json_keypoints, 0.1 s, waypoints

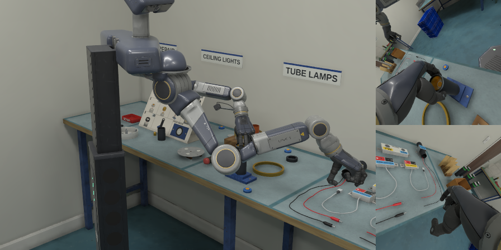R 584 -500 193, 0 1 -100, 92 -40 0, 34, tips 15 13 111, 15 81 112, 7 43 74, -10 40 66, -21 39 59. L 468 53 138, 2 -1 -100, 19 98 0, 40, tips 15 -20 124, 24 -75 125, 6 -76 125, -10 -42 56, -22 -41 51. Base. Camera -346 -1639 858, 30 90 -31, 95 -32 0
{"right": {"points": [584.6, -500.6, 312.6, 559.5, -489.1, 192.7, 609.4, -510.7, 192.5], "thumb": [15.4, 12.8, 110.7], "index": [14.9, 80.9, 111.6], "middle": [6.6, 43.5, 74.1], "ring": [-10.0, 39.7, 65.9], "little": [-21.0, 39.0, 59.1]}, "left": {"points": [465.0, 54.5, 257.9, 473.6, 83.0, 137.8, 462.0, 23.6, 138.1], "thumb": [15.1, -20.2, 124.2], "index": [23.5, -75.3, 125.3], "middle": [5.7, -76.0, 124.9], "ring": [-10.4, -41.8, 56.0], "little": [-21.8, -41.4, 50.8]}, "base": [0.0, 0.0, 0.000]}

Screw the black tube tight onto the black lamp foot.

{"right": {"points": [585.0, -500.4, 312.4, 559.7, -489.2, 192.5, 610.0, -510.5, 192.3], "thumb": [15.3, 12.6, 110.7], "index": [14.7, 81.0, 111.6], "middle": [6.6, 43.5, 74.2], "ring": [-10.4, 39.8, 65.3], "little": [-21.4, 39.1, 58.7]}, "left": {"points": [467.0, 56.0, 253.8, 487.7, 63.5, 133.6, 447.7, 41.1, 134.1], "thumb": [14.1, -38.2, 120.2], "index": [23.0, -64.5, 123.3], "middle": [5.7, -68.4, 123.3], "ring": [-10.4, -42.8, 56.0], "little": [-21.4, -41.4, 50.7]}, "base": [0.1, 0.0, 0.000]}
